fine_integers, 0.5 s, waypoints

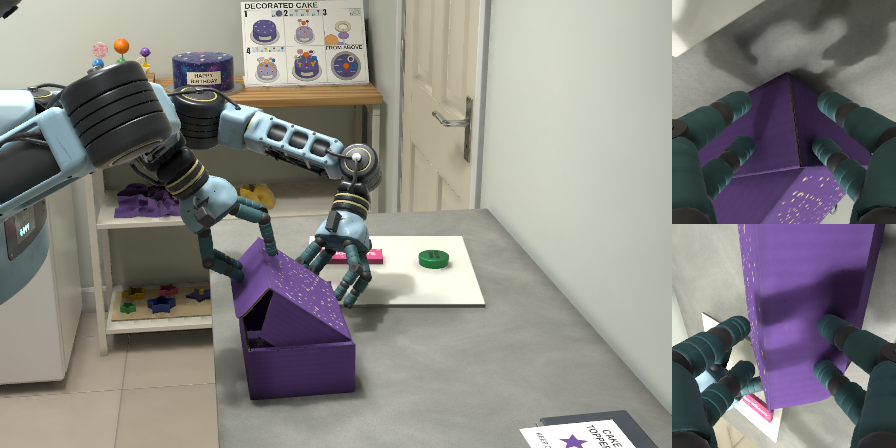R 425 25 158, 58 8 -81, -80 -10 -59, 44, tips 19 -30 131, 19 30 131, -19 30 131, -19 -30 131. L 536 128 51, -27 -59 -76, 85 -52 11, 44, tips 19 30 131, 19 -30 131, -19 -30 131, -19 30 131. Base. Camera 507 -1280 679, 3 94 -34, 100 -3 0
42527,2516,15770,-19613,17255,-5594,4394,1855,-3000,13087,1857,3013,13131,-1857,3033,13142,-1857,-3022,13102,53627,12764,5089,22951,12297,-7625,4367,1896,3013,13113,1857,-2974,13097,-1857,-2992,13082,-1857,2972,13115,0,0,0

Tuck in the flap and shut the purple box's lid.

44316,2712,14114,-19619,17259,-5587,4473,1855,-3047,13073,1857,3030,13171,-1857,3035,13089,-1857,-2998,13038,53599,12648,4556,22969,12356,-7563,4453,1895,3011,13116,1857,-3083,13061,-1857,-3023,13084,-1857,2935,13034,14,20,-1
